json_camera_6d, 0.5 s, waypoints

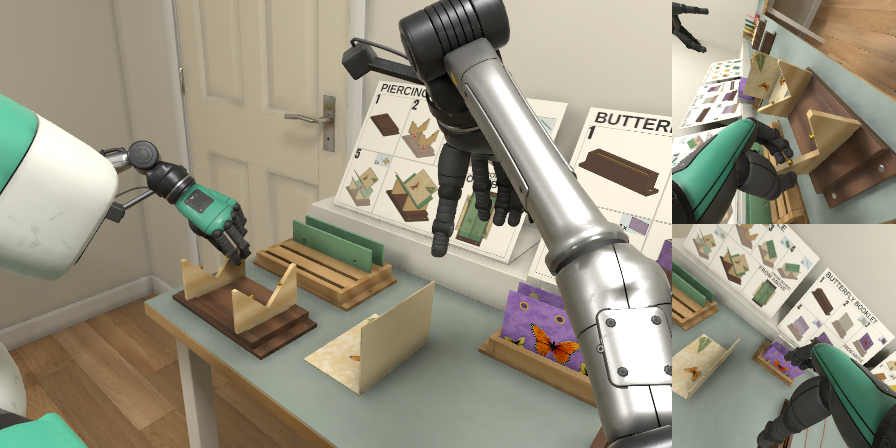R 139 4 525, -2 92 39, 64 -29 71, 96, tips 15 -12 123, 21 106 124, 4 106 125, -13 107 122, -28 104 102. L -187 54 897, 34 68 65, -76 -22 62, 17, tips 14 -31 125, 24 -63 125, 6 -63 125, -10 -40 60, -22 -40 54. Base. Camera 1278, 1 -92 -39
{"right": {"position": [0.139, 0.004, 0.525], "rotation": [-0.766, -0.261, 0.587, 0.642, -0.289, 0.710], "gripper": 0.096, "thumb": [0.015, -0.012, 0.123], "index": [0.021, 0.106, 0.124], "middle": [0.004, 0.106, 0.125], "ring": [-0.013, 0.107, 0.122], "little": [-0.028, 0.104, 0.102]}, "left": {"position": [-0.187, 0.054, 0.897], "rotation": [-0.560, 0.703, -0.438, -0.757, -0.218, 0.616], "gripper": 0.017, "thumb": [0.014, -0.031, 0.125], "index": [0.024, -0.063, 0.125], "middle": [0.006, -0.063, 0.125], "ring": [-0.010, -0.040, 0.060], "little": [-0.022, -0.040, 0.054]}, "base": [0.000, 0.000, 0.000]}

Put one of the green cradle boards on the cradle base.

{"right": {"position": [0.139, 0.004, 0.525], "rotation": [-0.766, -0.261, 0.587, 0.642, -0.289, 0.710], "gripper": 0.096, "thumb": [0.015, -0.012, 0.123], "index": [0.021, 0.106, 0.124], "middle": [0.004, 0.106, 0.125], "ring": [-0.013, 0.107, 0.122], "little": [-0.028, 0.104, 0.102]}, "left": {"position": [-0.166, 0.015, 0.892], "rotation": [-0.473, 0.677, -0.565, -0.847, -0.171, 0.504], "gripper": 0.015, "thumb": [0.015, -0.032, 0.124], "index": [0.024, -0.062, 0.125], "middle": [0.006, -0.062, 0.125], "ring": [-0.010, -0.040, 0.065], "little": [-0.022, -0.040, 0.058]}, "base": [0.000, 0.000, 0.000]}
